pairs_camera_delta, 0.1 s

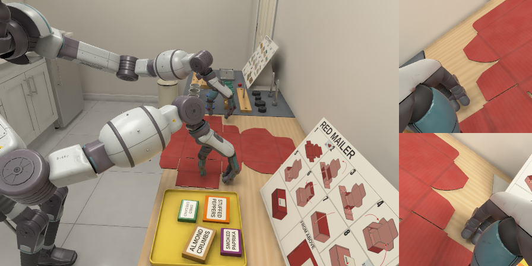R 51 134 962, -14 87 47, 99 16 0, 53, tips 22 21 153, 30 95 155, 6 95 154. L 92 -94 1365, -13 87 47, -99 -16 2, 53, tips 21 -21 153, 30 -95 155, 6 -95 154. Base. Camera 1460, 3 -88 -47

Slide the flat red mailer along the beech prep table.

R: position x=+0 y=+8 z=+4 rotation rx=-0.1 ry=+0.2 rz=-0.3 grip=-3 thumb thumb_x=+0 thumb_y=+1 thumb_z=+0 index index_x=+0 index_y=-3 index_z=+0 middle middle_x=+0 middle_y=-2 middle_z=+0 | L: position x=+1 y=+11 z=+7 rotation rx=+0.0 ry=+0.1 rz=-0.5 grip=-3 thumb thumb_x=+0 thumb_y=-1 thumb_z=+0 index index_x=+0 index_y=+3 index_z=+0 middle middle_x=+0 middle_y=+2 middle_z=+0 | base forward=+0 left=+0 turn_left=+0.0
